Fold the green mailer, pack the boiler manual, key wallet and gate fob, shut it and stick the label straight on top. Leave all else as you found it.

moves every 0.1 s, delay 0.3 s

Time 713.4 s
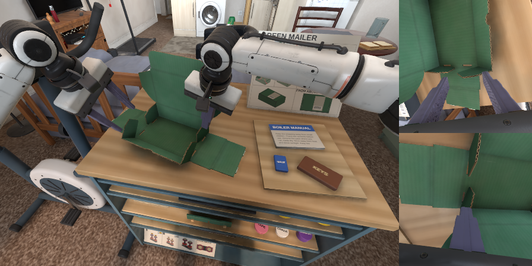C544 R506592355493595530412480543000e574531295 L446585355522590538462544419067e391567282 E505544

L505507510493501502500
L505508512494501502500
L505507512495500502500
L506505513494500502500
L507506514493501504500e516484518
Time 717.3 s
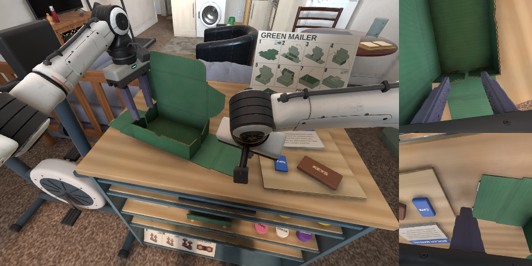C543 R536599332524587544411502546000e593528289 L454592372507600501455504411061e423548305 E505544

R498512502e497506502
R497508503
R494505504
R491503506
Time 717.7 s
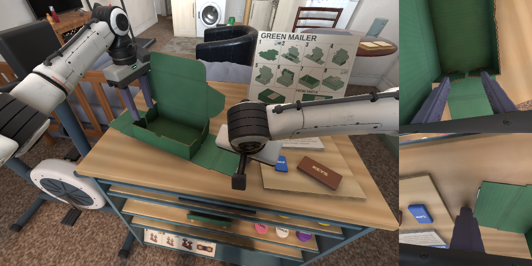C543 R536605332524587544411502546000e592530290 L454592372507600501455504411061e423548305 E505544

R489502507
R492498506
R492493506
R491487507
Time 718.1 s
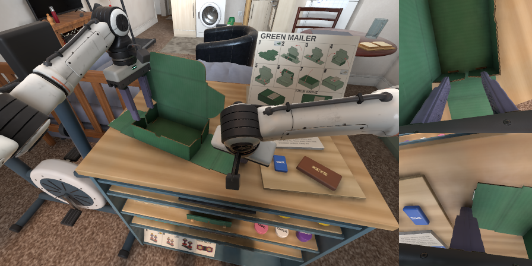C543 R534606333526587543411504546000e589531291 L454592372507600501455504411061e423548305 E505544

R489484507
R486482508
R485482509
R483485510
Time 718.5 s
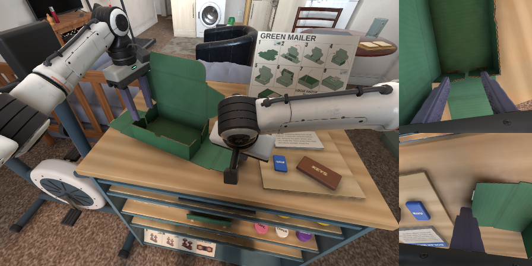C543 R533601334526587542412504546000e588529292 L454592372507600501455504411061e423548305 E505544

R481488511e487492503
R480493512e486493503
R481499512501499502500
R483509511503499507500
